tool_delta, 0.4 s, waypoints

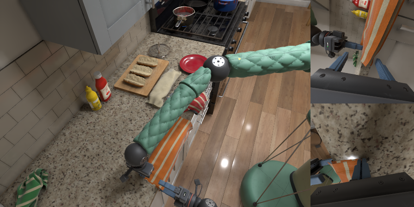R -132 915 344, 1 100 0, -88 0 47, 2. L -45 926 292, -88 0 48, 1 100 0, 80. Base. Camera 1366, -6 76 64, 100 8 0

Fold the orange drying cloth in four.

R500499502499500500498 L498499500499500500493 B500500500
